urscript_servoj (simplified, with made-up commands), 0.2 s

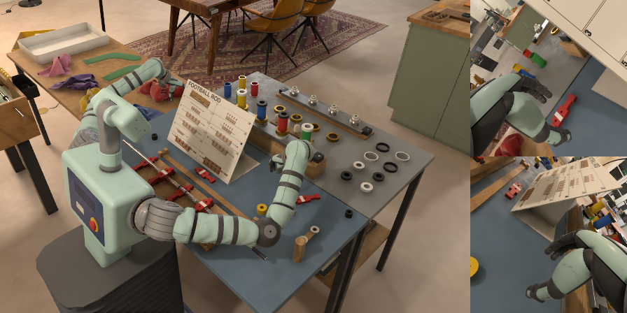R joints 65 54 -19 82 129 -113 -5, 573 -244 121, 2 0 -100, 27 96 0, 56, tips 12 5 104, 18 73 105, 3 74 105. L joints 64 73 -28 72 105 -85 22, 628 438 130, 0 0 -100, -98 21 0, 56, tips 12 -5 104, 18 -74 105, 4 -74 105. Torso joints 191. Base. Camera -272 -914 1089, 53 56 -64, 73 -68 0
right: servoj([1.1274, 0.9428, -0.3263, 1.4291, 2.2469, -1.9646, -0.0808])
right: rq_move(79)
right: set_thumb([0.012, 0.005, 0.104])
right: set_index([0.018, 0.073, 0.105])
right: set_middle([0.003, 0.074, 0.105])
left: servoj([1.1190, 1.2775, -0.4967, 1.2550, 1.8322, -1.4842, 0.3773])
left: rq_move(78)
left: set_thumb([0.012, -0.005, 0.104])
left: set_index([0.018, -0.074, 0.105])
left: set_middle([0.004, -0.074, 0.105])
set_torso([0.191])
set_base([0.000, 0.000, 0.0000])

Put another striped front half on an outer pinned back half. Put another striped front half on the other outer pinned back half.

right: servoj([1.1143, 0.9040, -0.3036, 1.2715, 2.1593, -1.9359, -0.1953])
right: rq_move(78)
right: set_index([0.018, 0.074, 0.105])
left: servoj([1.2208, 1.1580, -0.5387, 1.0230, 1.7099, -1.4467, 0.3343])
left: rq_move(77)
